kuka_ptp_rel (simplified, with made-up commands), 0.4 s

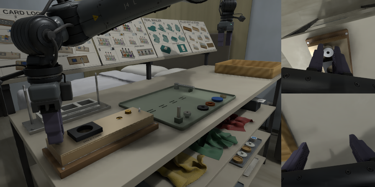R joints 76 60 -99 102 -71 -11 131, 428 -346 222, 0 0 -100, 0 100 0, 94. L joints 29 20 55 46 47 -72 143, 355 671 72, 0 0 -100, 91 -42 0, 24. Torso joints 615. Base. Camera -42 778 271, 70 -65 -29, -69 -73 -3

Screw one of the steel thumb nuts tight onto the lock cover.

R: PTP_REL {A1 -0.10, A2 -0.07, A3 -0.03, A4 -0.08, A5 0.12, A6 -0.05, A7 -0.02}
L: PTP_REL {A1 -5.14, A2 -0.25, A3 -3.30, A4 4.41, A5 -13.15, A6 -5.23, A7 -14.14}
L: GRIP(15.4)
SET_torso({t1 0.8})
